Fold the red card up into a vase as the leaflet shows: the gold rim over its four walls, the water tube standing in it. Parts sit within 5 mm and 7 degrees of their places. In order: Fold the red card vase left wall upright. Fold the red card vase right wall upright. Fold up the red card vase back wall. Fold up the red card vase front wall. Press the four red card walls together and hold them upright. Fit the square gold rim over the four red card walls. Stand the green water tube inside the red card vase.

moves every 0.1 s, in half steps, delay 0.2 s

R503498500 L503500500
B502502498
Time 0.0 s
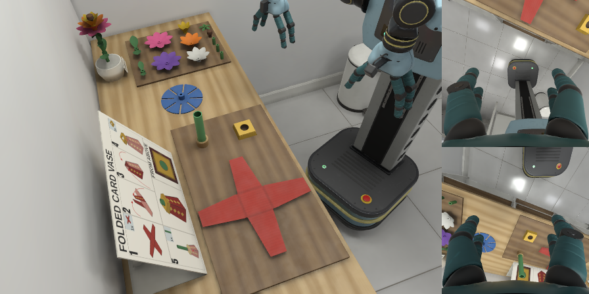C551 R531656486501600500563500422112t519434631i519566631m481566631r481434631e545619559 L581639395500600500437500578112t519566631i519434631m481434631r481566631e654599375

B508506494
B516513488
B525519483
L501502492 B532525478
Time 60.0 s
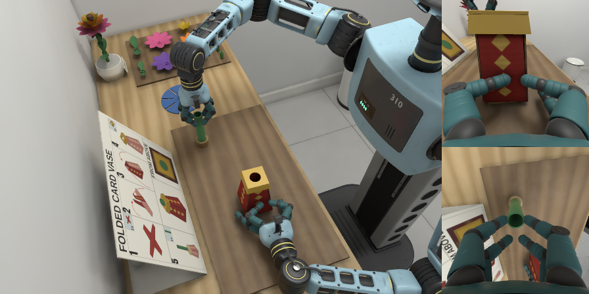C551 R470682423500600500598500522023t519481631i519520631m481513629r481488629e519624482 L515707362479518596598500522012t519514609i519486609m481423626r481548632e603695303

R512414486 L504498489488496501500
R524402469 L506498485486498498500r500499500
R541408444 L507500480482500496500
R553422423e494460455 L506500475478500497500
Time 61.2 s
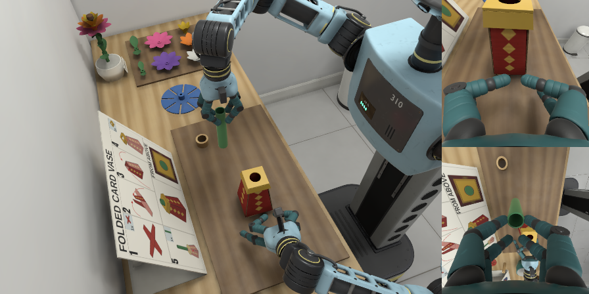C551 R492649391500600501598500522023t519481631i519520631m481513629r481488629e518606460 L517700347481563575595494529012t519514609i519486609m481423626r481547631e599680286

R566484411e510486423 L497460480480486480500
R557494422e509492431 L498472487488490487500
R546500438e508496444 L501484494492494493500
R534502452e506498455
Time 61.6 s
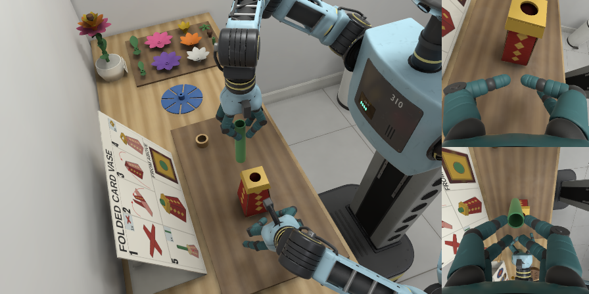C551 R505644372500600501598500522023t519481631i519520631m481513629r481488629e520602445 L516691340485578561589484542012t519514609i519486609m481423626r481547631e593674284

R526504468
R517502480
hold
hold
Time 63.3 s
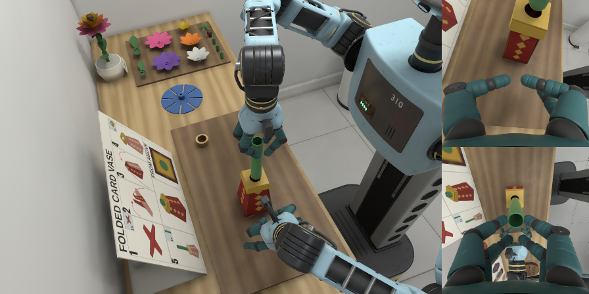C551 R510645364500600500598500522023t519481631i519520631m481513629r481488629e521602439 L516691340485579560589484543012t519514609i519486609m481423626r481547631e593673284

R499514506
R501514504
R502516503
hold
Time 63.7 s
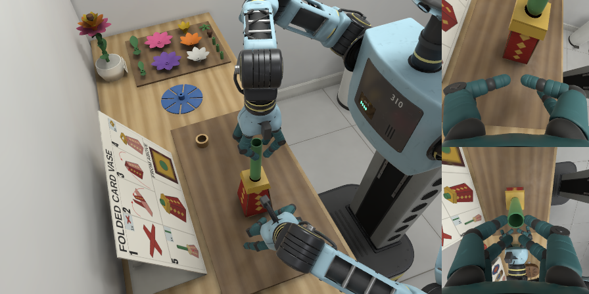C551 R510649365500600500598500522023t519481631i519520631m481513629r481488629e520603440 L516691340485579560589484543012t519514609i519486609m481423626r481547631e593673284

hold
hold
hold
R501520502 Lt500522512i500474515m500525502r500493493
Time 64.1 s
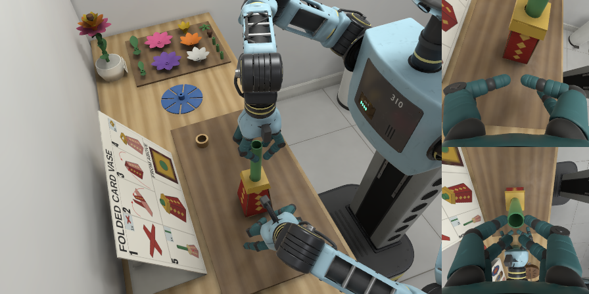C551 R510650365500600500598500522023t519481631i519520631m481513629r481488629e520604441 L516691340485579560589484543012t519514609i519486609m481423626r481547631e593673284

R501544502e493514500 Lt500532521i500466522m500524505r500505500
R501572502e488522504 Lt500534519i500463519m500519504r500509501
R500586503e485528504 Lt500521510
R500596503e482536499 Lt500511503
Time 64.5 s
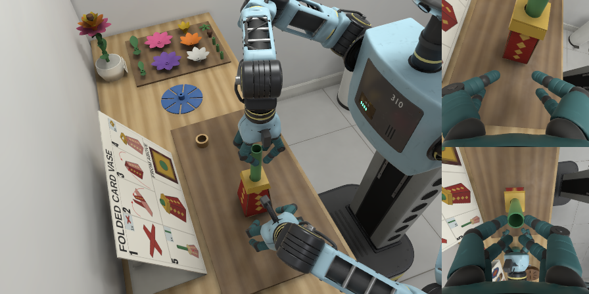C551 R510659365500600500598500522023t519481631i519520631m481513629r481488629e519606441 L516691340485579560589484543078t519547629i519453630m481445631r481551631e593673284

R502596503e483538498 Lr500502500
R502582503e486532498
R502562503
R501540502
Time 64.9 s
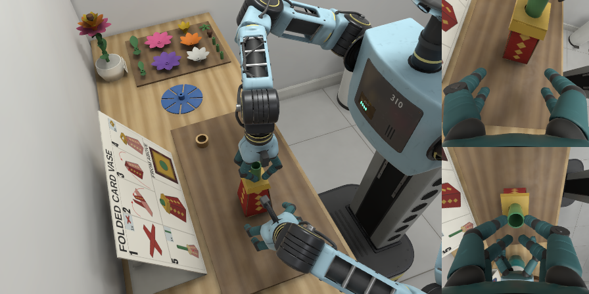C551 R510674365500600501598500522023t519481631i519520631m481513629r481488629e516612441 L516691340485579560589484543092t519554631i519446631m481446631r481554631e593673284

R501524502
hold
hold
hold
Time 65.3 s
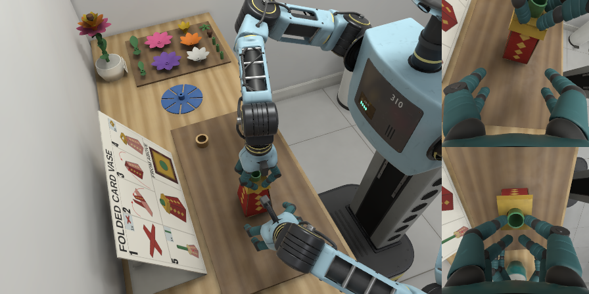C551 R510679365500600500598500522023t519481631i519520631m481513629r481488629e515614441 L516691340485579560589484543093t519555631i519446631m481446631r481555631e593673284

Rt500504499i500494498
Rt500501500i500498500
Rt500499500i500501500m500501500r500499500
Rt500497500i500503500m500504500r500496500
Rt500495500i500505500m500506501r500494501
Rt500494499i500505499m500508501r500491501
R502500503t500497500i500502500m500508502r500491502
Rm500507501
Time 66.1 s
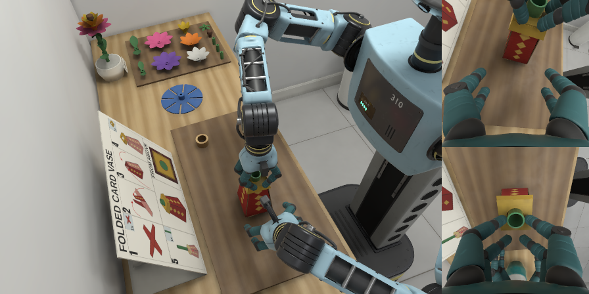C551 R510679365500600500598500522032t519476631i519525631m481517629r481483630e515614441 L516691340485579560589484543093t519555631i519446631m481446631r481555631e593673284

R501496502i500499500
R501480502m500503501r500497500
R500460507
R494434529
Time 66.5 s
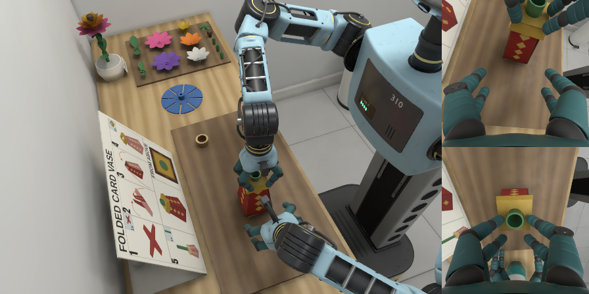C551 R510679365500600500598500522034t519475631i519525631m481524630r481477631e515614441 L516691340485579560589484543093t519555631i519446631m481446631r481555631e593673284

R489420556e508468551
R483428575e507472567
R483448578e507482570
R486470565
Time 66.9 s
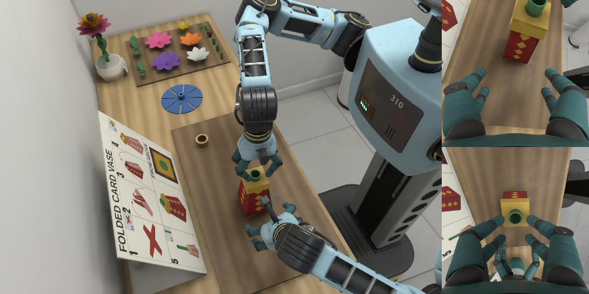C551 R509668371500600500598500522034t519475631i519525631m481525631r481475631e516609449 L516691340485579560589484543093t519555631i519446631m481446631r481555631e593673284

R490482547
R495490526
hold
hold
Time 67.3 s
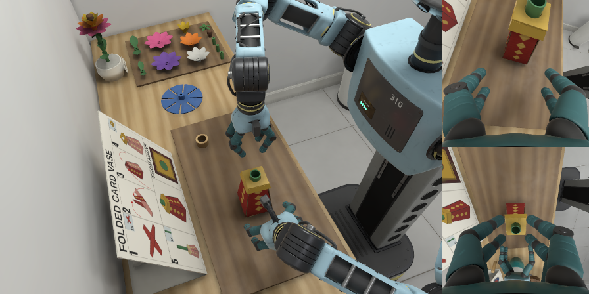C551 R506662381500600500598500522034t519475631i519525631m481525631r481475631e517608458 L516691340485579560589484543093t519555631i519446631m481446631r481555631e593673284

hold
R502500503
hold
hold
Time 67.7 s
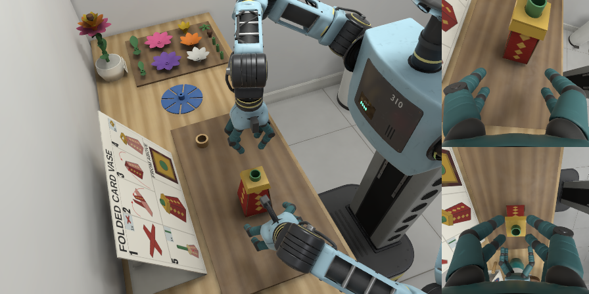C551 R506662382500600500598500522034t519475631i519525631m481525631r481475631e517608458 L516691340485579560589484543093t519555631i519446631m481446631r481555631e593673284

hold
hold
hold
hold
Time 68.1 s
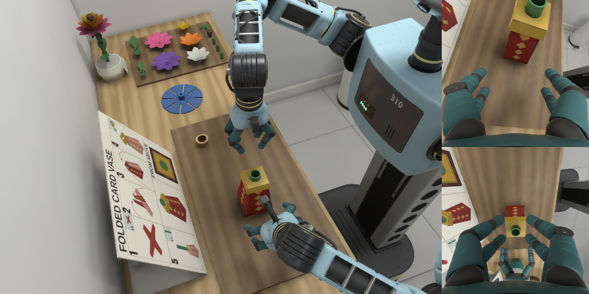C551 R506662382500600500598500522034t519475631i519525631m481525631r481475631e517608458 L516691340485579560589484543093t519555631i519446631m481446631r481555631e593673284

done
